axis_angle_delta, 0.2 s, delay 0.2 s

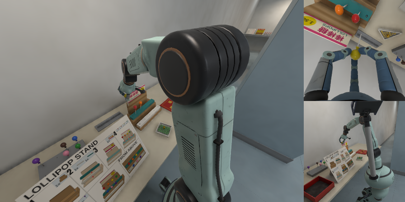R 515 -145 277, 46 -8 -88, 6 100 -5, 20, tips 0 -16 146, 17 10 146, -16 9 146. Base. Camera 32 146 670, 52 -58 -63, -75 -67 0

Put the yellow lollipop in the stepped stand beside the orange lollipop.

position: -0.7 -9.9 0.7; rotation: 0.00 -0.02 -1.00 7.9; gripper: 0.5; thumb: 0.0 0.9 -0.5; index: -1.4 -0.7 -0.7; middle: 1.3 -0.8 -0.7
